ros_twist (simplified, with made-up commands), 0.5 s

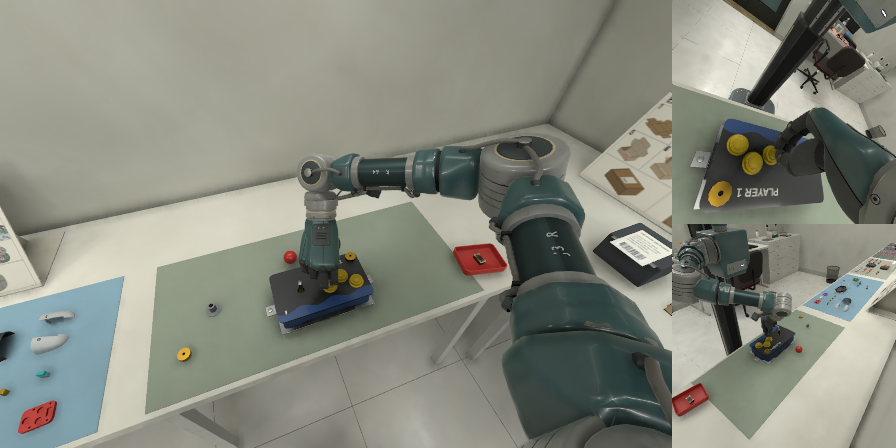R 461 -137 83, 0 0 -100, -94 35 0, 0, tips 16 43 123, 23 55 124, 6 54 124, -10 40 59, -21 41 54. Base. Head -20 46. Camera 129 -31 606, 65 -24 -72, -34 -94 0

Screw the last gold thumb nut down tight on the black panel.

twist: {linear: {x: -0.003, y: 0.039, z: 0.033}, angular: {x: 0.00, y: 0.00, z: 0.29}}
gripper: {position: 0.011}
thumb: {thumb_x: -0.001, thumb_y: -0.017, thumb_z: 0.002}
index: {index_x: 0.002, index_y: 0.014, index_z: 0.002}
middle: {middle_x: 0.000, middle_y: 0.012, middle_z: 0.000}
ring: {ring_x: 0.000, ring_y: -0.001, ring_z: 0.007}
little: {little_x: 0.000, little_y: -0.001, little_z: 0.006}
cmd_vel: {linear: {x: 0.000, y: 0.000}, angular: {z: -0.002}}
head: {pan: 0.00, tilt: 0.00}
